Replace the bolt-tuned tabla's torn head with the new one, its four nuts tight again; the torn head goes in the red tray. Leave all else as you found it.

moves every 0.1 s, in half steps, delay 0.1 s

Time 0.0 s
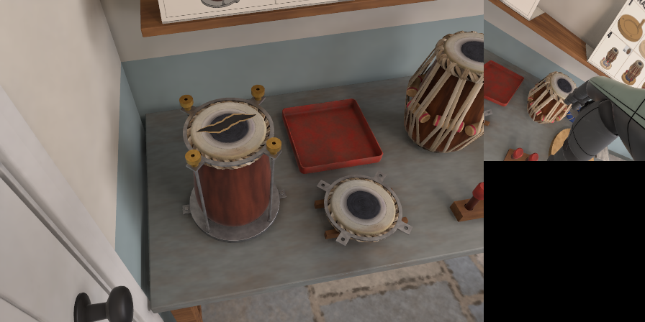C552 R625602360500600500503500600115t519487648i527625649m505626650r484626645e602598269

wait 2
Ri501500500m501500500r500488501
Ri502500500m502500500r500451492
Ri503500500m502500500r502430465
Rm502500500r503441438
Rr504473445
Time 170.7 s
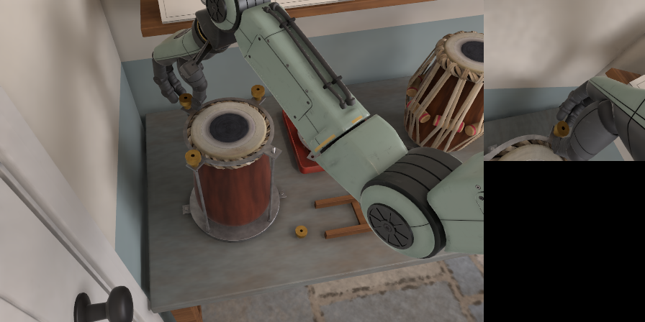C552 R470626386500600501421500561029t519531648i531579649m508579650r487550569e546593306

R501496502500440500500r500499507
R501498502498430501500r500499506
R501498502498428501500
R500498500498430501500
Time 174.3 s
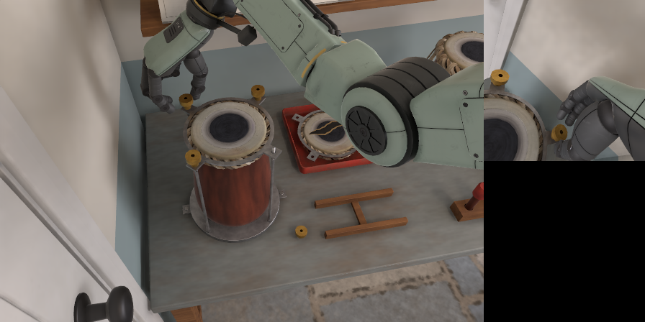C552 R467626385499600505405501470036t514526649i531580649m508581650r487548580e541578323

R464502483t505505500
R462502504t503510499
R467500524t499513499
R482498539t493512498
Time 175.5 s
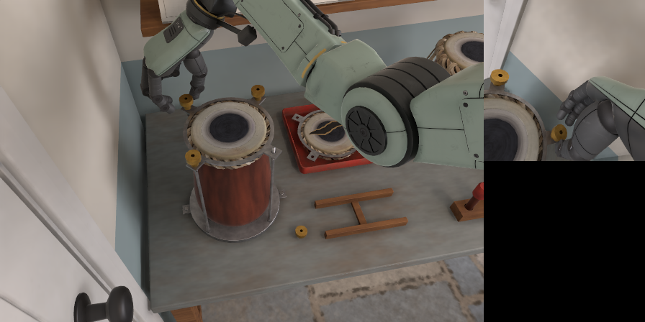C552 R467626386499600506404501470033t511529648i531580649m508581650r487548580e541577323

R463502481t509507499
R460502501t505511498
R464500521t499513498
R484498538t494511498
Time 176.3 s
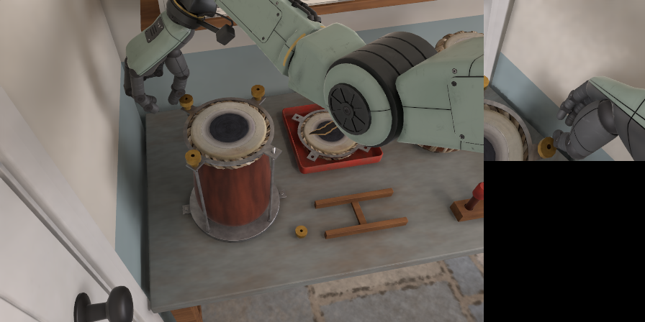C552 R460626387500600504404501471019t521543646i531580649m508581650r487548580e536570327

R547502473496500500500t500486503
R534502478495500498500t506488503
R517498498495500498500t509495501
R506496508t504500500
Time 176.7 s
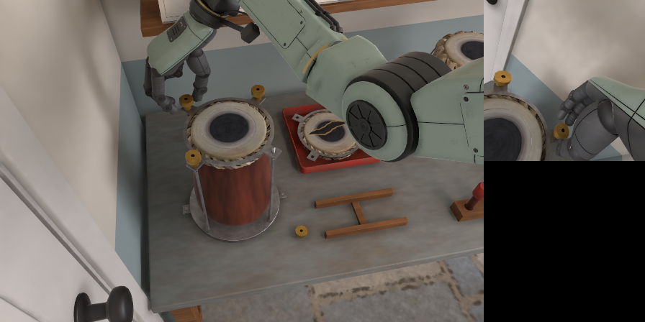C552 R469627385500600502404500470032t516529649i531580649m508581650r487548580e541576325

Rt502503500
hold
hold
hold
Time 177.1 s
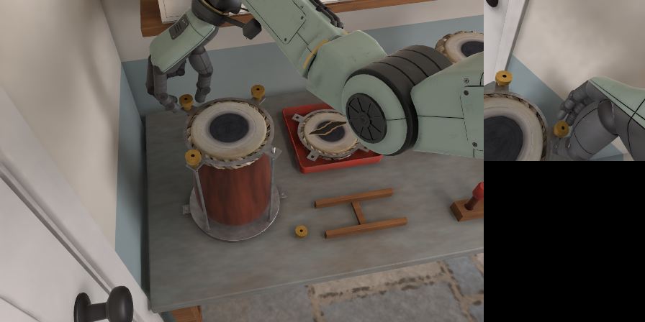C552 R470626386500600500404500470031t519530649i531580649m508581650r487548580e541574326

hold
R493502481
R483504464503500501500
R471504466505500502500
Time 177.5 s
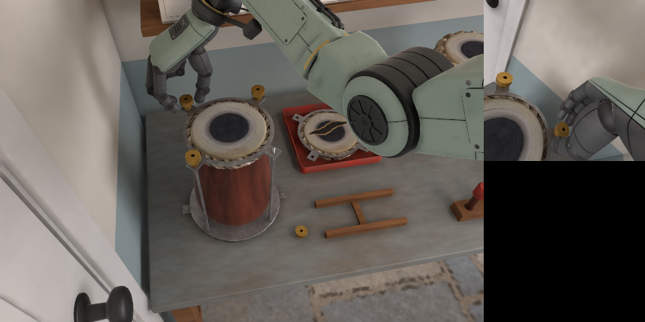C552 R470626386500600500404500471031t520531649i531580649m508581650r487548580e541576325

R460500480505500502500t500503499
R458498502504500500500
R461500520504498500500t497506498
R478500536t495504499
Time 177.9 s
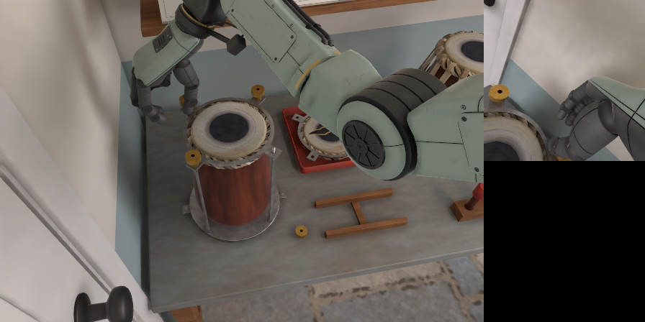C552 R462627380500600504404501471032t523530649i531580649m508581650r487548580e538577322

R498498544t492501499
R519500537501500502500t493497501
R535502524t495493501
R541502501t498491502
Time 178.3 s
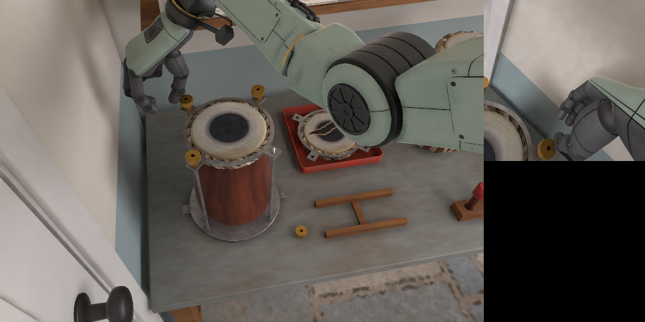C552 R459626386500600505405501470023t519539647i531580649m508581650r487548580e536570327

R537502481t501491502
R520500465t504494502
R501500459t507497501
R480502465t509502500
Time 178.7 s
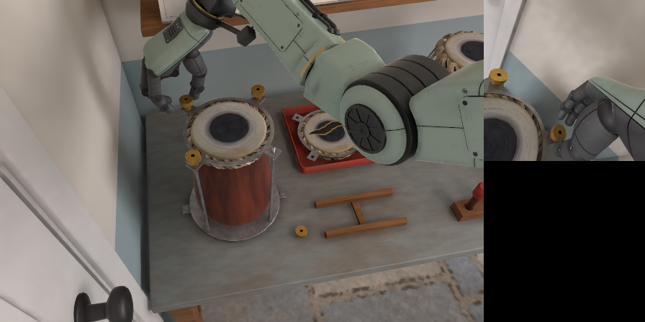C552 R467627385499600505404501470035t512526649i531580649m508581650r487548580e541577324

R466502477t508507500
R459500499t505512499
R464500521t500514498
R481498537t495513498
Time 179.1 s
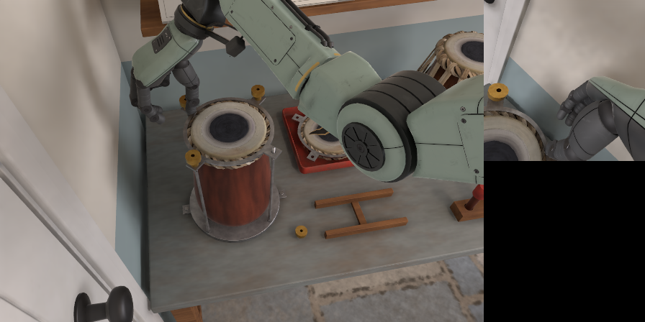C552 R462627380500600505404501471038t527523650i531580649m508581650r487548580e538577321

R503500544t493506499
R524500537498500501500t492501500
R538500521t493495501
R545502495497500499500t495490502
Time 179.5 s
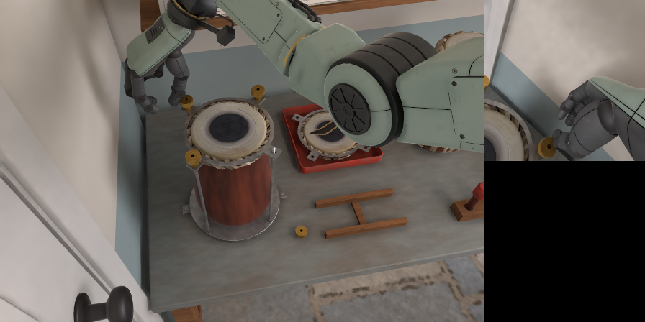C552 R460627387500600504404501471018t522543646i531580649m508581650r487548580e536570327

R549504477495500498500t499485503
R539502484495500498500t505481504
R533500499494500497500t510475506
R530504500t513472507
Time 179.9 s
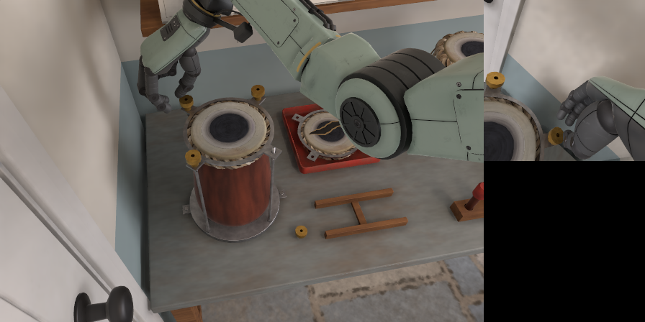C552 R466626386499600503405500470013t506549643i531580649m508581650r487548580e540575326

R514506497t517482504
Rt505501500
Rt500508499
Rt497510499
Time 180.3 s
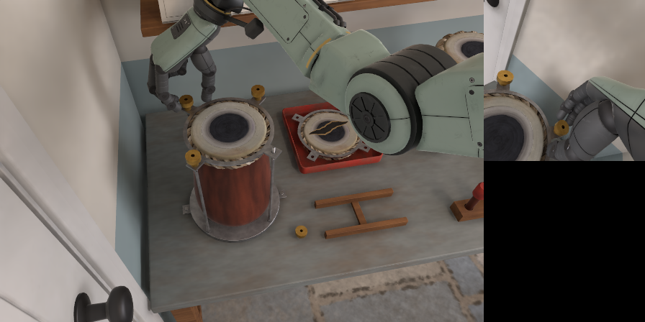C552 R470626386500600500404500471041t523521650i531580649m508581650r487548580e541574327

R502498499
hold
Rt500501500i500500501m500499500
Rt500504500i500497501m500495500
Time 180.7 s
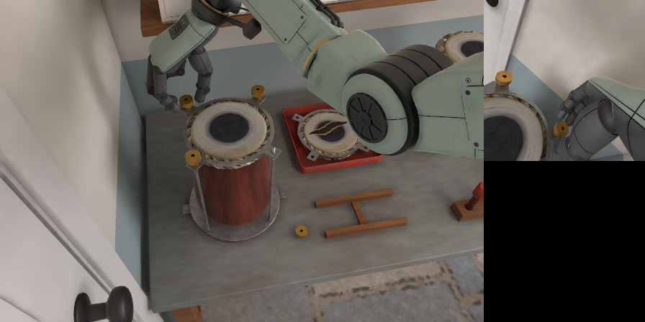C552 R470626386501600500404501470031t520531649i531580649m508581650r487548580e541574327

Rt500505500i500496500
Rt500505500i500494500m500495500
Rt499500500i500494500m500495500
Ri500495500m500495500
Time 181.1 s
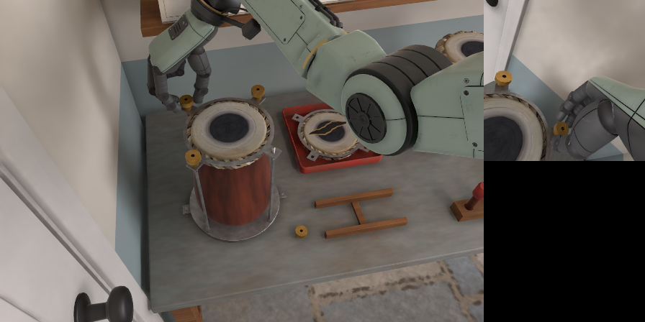C552 R469626386501600500404501470023t520534649i531577650m508576650r487548580e541574327

Rt500502500i500499500m500499500
Rt501512497i499495498m500496498r500500498
Rt502523493i498490496m500492495r500500496
Rt503530490i498487495m499488494
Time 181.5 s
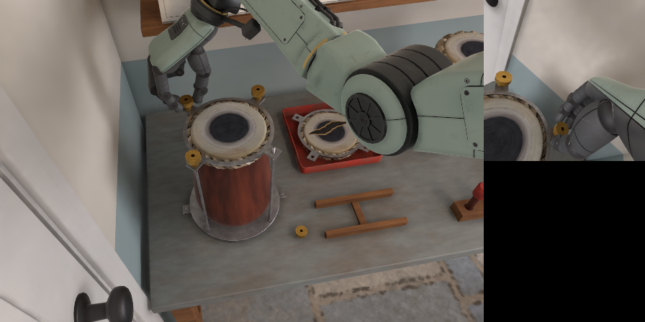C552 R469626386501600500404501470021t519534649i531573650m508574650r487548580e541574327

R500500500498504501500t503528490r500500496
R500498500498526501500i497486496m499488495r500500497
R501498497501548502500r500500497
R501498497503560501500i497486495r500501497
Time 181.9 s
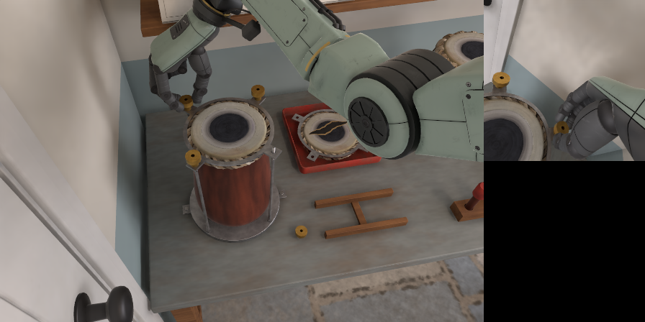C552 R470626386500600499402500479016t518537648i532573650m508573649r487548574e542577325

R500498500500568500500
R500498500500572500500t510526491m500487494r500501497
R501498502502570499500
R501498502502570499500t513526491i497489496m499485494r500501497
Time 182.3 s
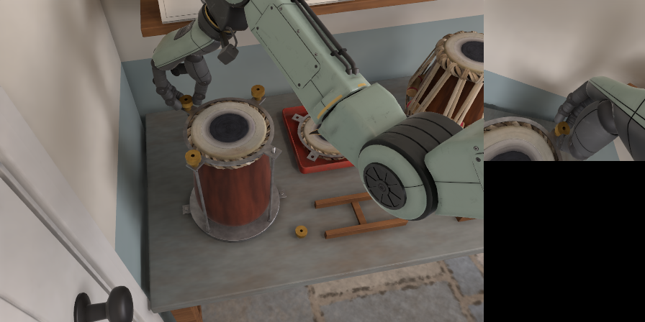C552 R470626385500600499404500528016t513538648i532571649m508574650r487549571e547589313

R501500502502568499500
R500500500500568500500
R500500500500568500500t514526491i496487495m500487494r500502499
R499500498499568498500
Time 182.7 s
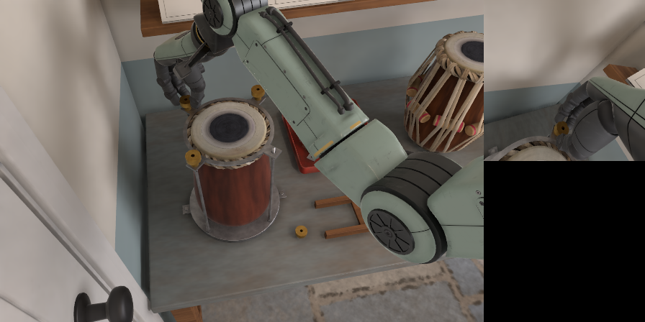C552 R470626386499600500431500573015t513539648i532572650m507572649r487550568e546594304

R497498495501568497500i496483494m500494497
R494498492501570497500
R490498494499572498500t515525491i497481493m500501501
R490500494499564498500
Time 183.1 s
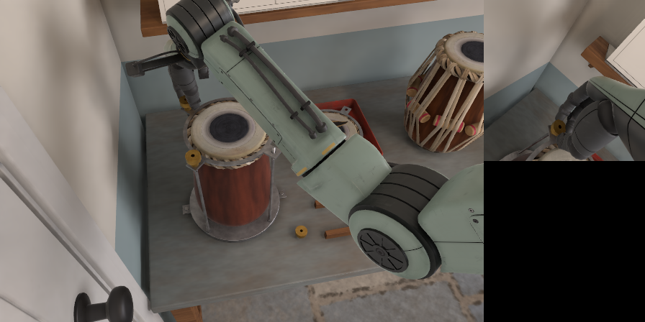C552 R471626387500600500478500597010t513540647i531575650m507564646r487552567e541594300

R488498495500538500500t517524491
R487498498
Rt519522492i496480492
hold
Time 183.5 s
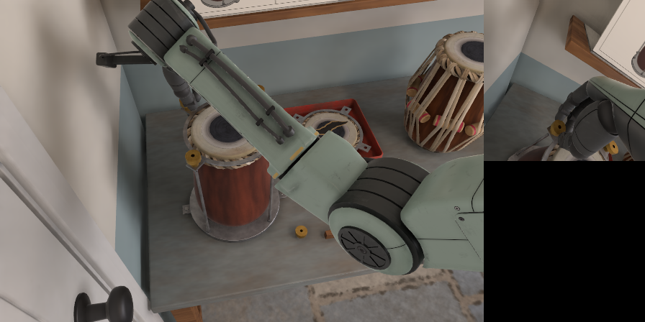C552 R471626386499600500509500600008t512542646i532574650m507565647r487552567e536591300

R487498498499500498500t514516495i497486495
Rt504505499i499496499
Rt500499500i500501500m500501500
hold
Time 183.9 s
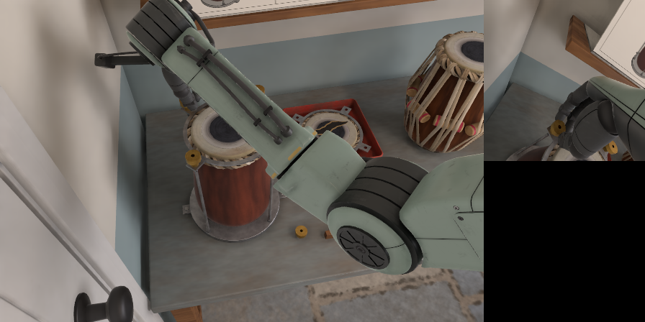C552 R471626386500600501509499600009t511542646i531574650m507565646r487552567e535590300

Rt502499500i500501500m500501500
R492500497i500501500m500501500
Rt503497500i500503500m500504500
Rt506492501i500506500m501511501r500498504
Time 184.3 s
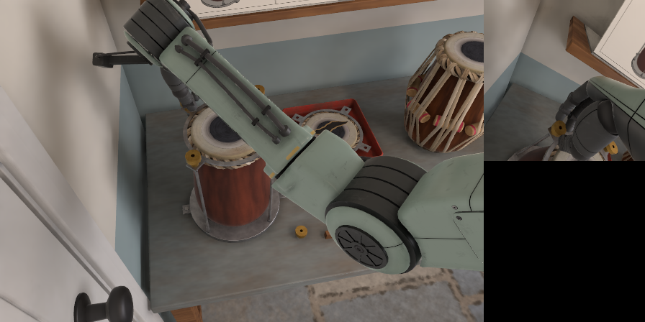C552 R471626386500600501509499600014t510539646i531577651m507568647r487552567e535590300

Rt509491502i500505500m501513502r500499506
Rt509493502i499502500m501513502r500499506
Rt504498501m500505501r500499506
Ri500499499m500500501r500498505
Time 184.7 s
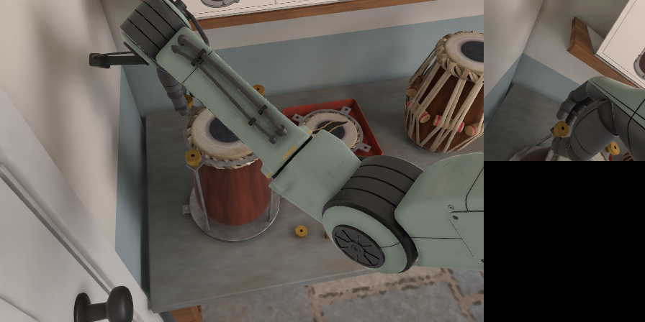C552 R470626386500600500509500600034t519530649i531581651m508583649r487551574e534590300

R500496500r500498505
R500480500t500501500m500498500
R507464496m500499500
R534458487500498500500
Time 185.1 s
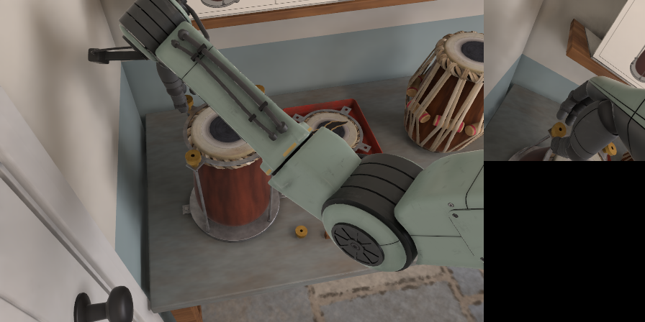C552 R470623386500600500508500600031t520531649i531581650m508581650r487548579e534589301

R564460476500496500500
R589470467498496501500
R604478462497496499500
R611482458499496498500
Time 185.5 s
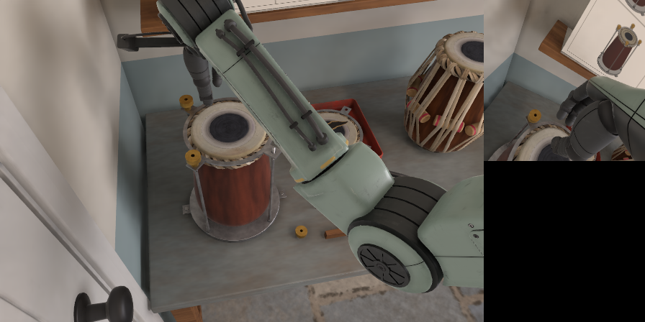C552 R485615380499600500506500600031t520531649i531581650m508581650r487548579e542595297

R612488455499494498500
R609508450497494499500
R604530448497494499500
R589558449498494496500
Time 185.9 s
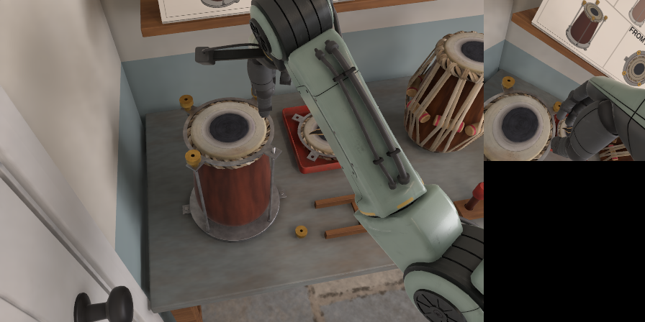C552 R509614370499600500502500600031t520531649i531581650m508581650r487548579e558605287

R568584453499494498500
R544604459499494498500
R525614462499494498500
R516616467500494500500
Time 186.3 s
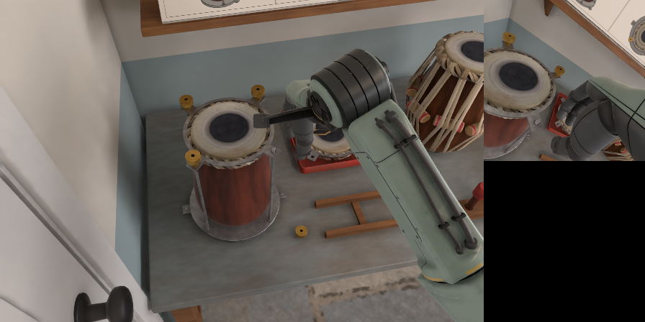C552 R523634360500600500497500600031t520531649i531581650m508581650r487548579e574611269

R513618468500496500500
R512618467500496500500
R510618468501496502500
R511614469501496502500
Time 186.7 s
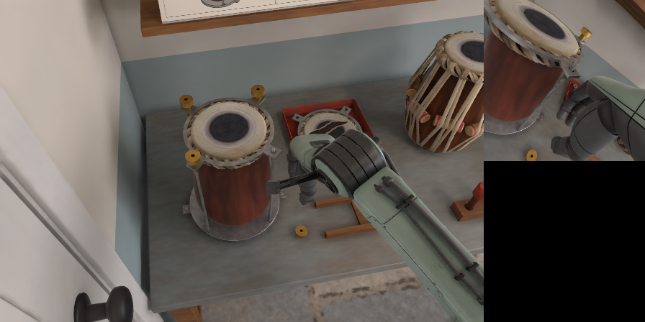C552 R526660353500600499493501600031t520531649i531581650m508581650r487548579e583612257

R510606472500494500500
R508588476
R506566481503498501500
R503534489
